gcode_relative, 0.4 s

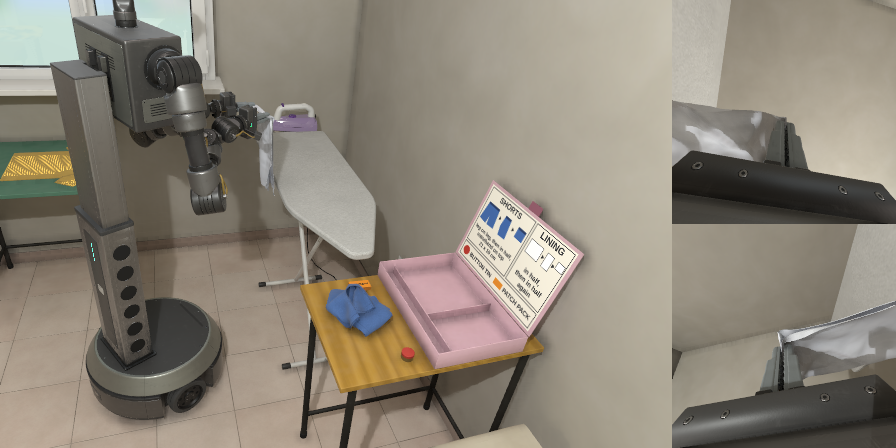R 480 -144 391, 99 16 0, 0 0 -100, 3. L 492 -39 399, 96 -27 0, 0 0 100, 2. Base. Camera -648 -1543 1049, 64 56 -53, 70 -71 9

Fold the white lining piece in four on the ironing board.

T1 G91 G1 X0.0 Y0.0 Z0.0 A0.0 B0.0 C0.0 S5.8
T2 G91 G1 X0.0 Y0.0 Z0.0 A0.0 B0.0 C0.0 S0.0
